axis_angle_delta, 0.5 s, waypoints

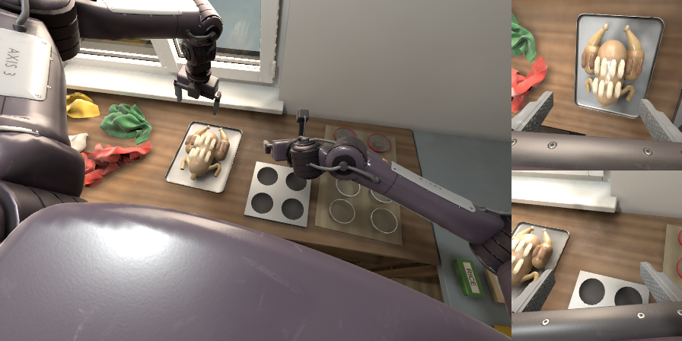R 506 67 298, 63 33 -71, 44 -90 -2, 110. L 553 385 299, -3 26 -97, 11 -96 -26, 110. Base. Camera 118 24 841, 44 16 -89, 34 -94 0

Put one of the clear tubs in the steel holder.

right position: -2.6 -18.3 -3.8; rotation: -0.29 0.90 -0.33 27.9
left position: 0.0 0.0 0.0
base: 0.0 0.0 0.0
